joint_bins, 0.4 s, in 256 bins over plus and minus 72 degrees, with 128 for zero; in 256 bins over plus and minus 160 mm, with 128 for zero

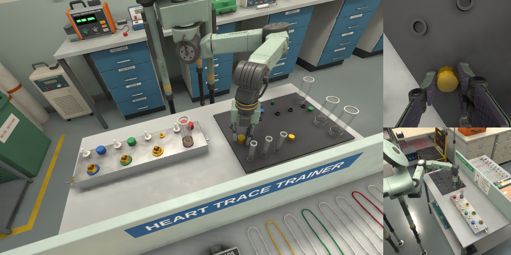R joints -64 96 83 113 82 94 157, 674 57 30, 0 0 -100, 45 89 0, 28. Torso joints 605. Base. Camera 1040 -175 521, -69 11 -71, 26 96 -11

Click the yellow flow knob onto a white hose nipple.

129 131 124 129 124 130 126 39 128 128 128 128
